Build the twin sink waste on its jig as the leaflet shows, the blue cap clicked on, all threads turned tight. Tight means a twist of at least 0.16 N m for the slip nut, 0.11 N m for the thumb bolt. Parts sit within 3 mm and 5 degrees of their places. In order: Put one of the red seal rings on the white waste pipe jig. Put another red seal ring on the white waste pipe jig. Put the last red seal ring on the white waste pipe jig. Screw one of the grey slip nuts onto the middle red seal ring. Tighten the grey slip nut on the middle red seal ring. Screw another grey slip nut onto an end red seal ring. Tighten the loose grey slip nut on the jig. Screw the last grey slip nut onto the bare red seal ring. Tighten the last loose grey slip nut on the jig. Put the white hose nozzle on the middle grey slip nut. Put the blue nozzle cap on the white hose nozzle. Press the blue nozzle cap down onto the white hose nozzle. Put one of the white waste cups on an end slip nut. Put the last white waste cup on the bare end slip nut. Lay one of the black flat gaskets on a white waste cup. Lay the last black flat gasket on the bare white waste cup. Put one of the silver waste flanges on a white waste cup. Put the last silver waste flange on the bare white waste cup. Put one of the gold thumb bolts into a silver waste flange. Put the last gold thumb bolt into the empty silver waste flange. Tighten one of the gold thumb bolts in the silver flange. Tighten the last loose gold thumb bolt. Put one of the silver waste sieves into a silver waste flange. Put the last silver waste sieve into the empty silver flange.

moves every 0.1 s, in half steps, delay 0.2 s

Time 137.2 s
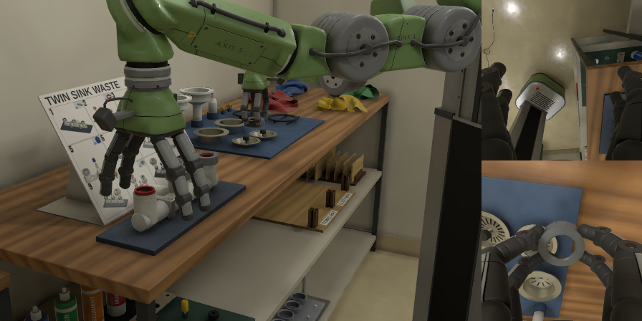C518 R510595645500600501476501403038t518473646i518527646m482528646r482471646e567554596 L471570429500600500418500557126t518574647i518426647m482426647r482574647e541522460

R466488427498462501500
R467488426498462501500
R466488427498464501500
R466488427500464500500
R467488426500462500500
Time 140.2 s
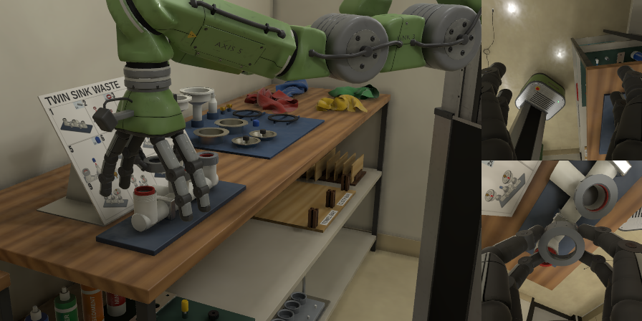C518 R457588518501600501597499523038t518473646i518527646m482528646r482471646e523530553 L471570429500600500418500557126t518574647i518426647m482426647r482574647e541522460

R496500482t500510498i501484496m501484496r501516496
hold
R501498504
hold
R501500504e492508496
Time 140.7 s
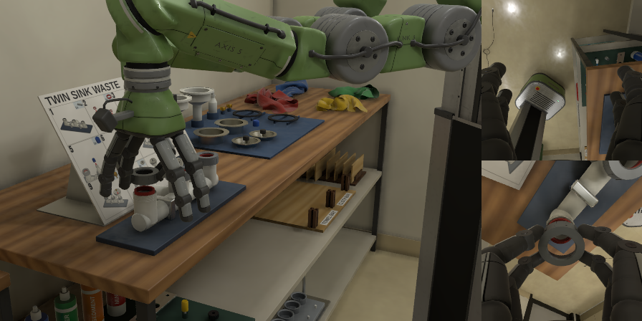C518 R454589510500600500597500524038t519473646i518526646m482528646r482471646e521528549 L471570429500600500418500557126t518574647i518426647m482426647r482574647e541522460

R499508504
R500518506
R500524506i501484495m501484495r501516496
R502532506
R501526504
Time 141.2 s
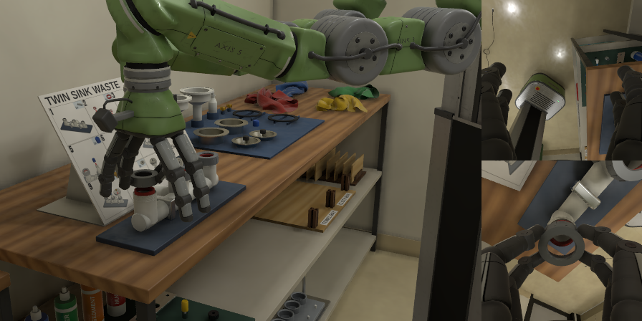C518 R453591510500600500597500524038t519473646i518526646m482528646r482471646e521531549 L471570429500600500418500557126t518574647i518426647m482426647r482574647e541523460

R501516504i501484495m501485496r501516496
R501506504i501485495m501485496r501516496
Ri501484495m501484496r501515496
Ri501484495m501484496r501515496
Ri501484495m501484496r501515496
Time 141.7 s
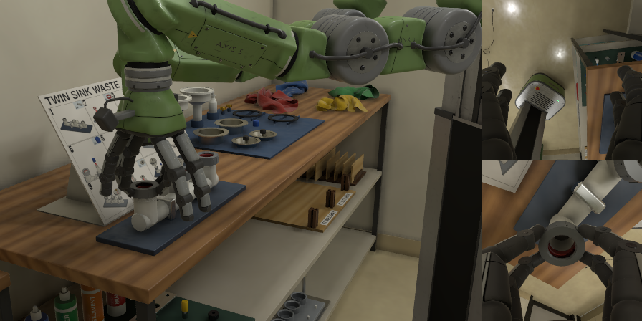C518 R454597510500600500597500524037t519473646i518527646m482528646r482472646e521533550 L471570429500600500418500557126t518574647i518426647m482426647r482574647e541523460

R501502504500504500500i501484495m501484496r501515496
R501502504500522500500i501484495m501484496r501515496
R501502504500544500500i501484496m501484496r501515496
R501502504500574500500i501484496m501484496r501515496
R499502504500598500500i502484496m502484496r502515496
R499504504500608500500i502483495m502484496r502515496
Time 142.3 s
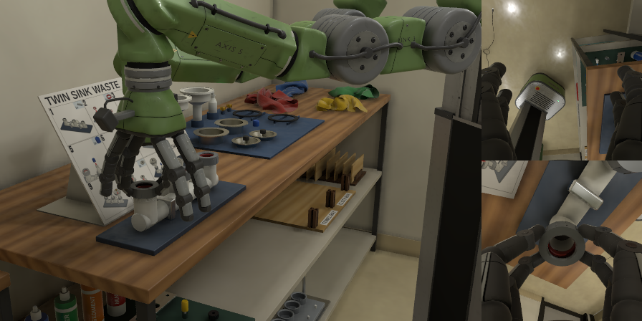C518 R454597510500600500600500501038t519473646i518527646m482528646r482472646e521534549 L471570429500600500418500557126t518574647i518426647m482426647r482574647e541523460

R499502504500612500500i502484495m502484495r502515496
R499502504500612500500i502483495m502484495r502515496
R499502504500612500500i502484495m502484495r502515496
R499502504500610500500i502483495m502483495r502515496
R499502504498610501500t499509497i502484495m502483495r502515496
